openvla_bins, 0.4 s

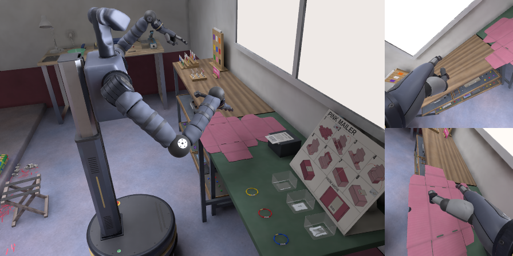R 131 -38 1538, -2 86 52, 38 -47 80, 75, tips 84 58 92, 26 143 97, 4 153 102, -18 145 97, -39 124 84. L -131 -492 1842, 6 88 47, -97 17 -20, 0, tips 27 -83 87, 27 -143 97, 5 -40 64, -9 -38 58, -21 -38 54. Base. Camera 1601, -6 -88 -47

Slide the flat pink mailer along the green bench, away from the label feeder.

127 128 127 126 128 131 199 128 128 128 128 128 128 128 128 128 128 128 128 128 128 128 128 128 128 128 128 128 0 128 128 128 128 128 128 128 128 128 128 128 128 128 128 128 128 128 128
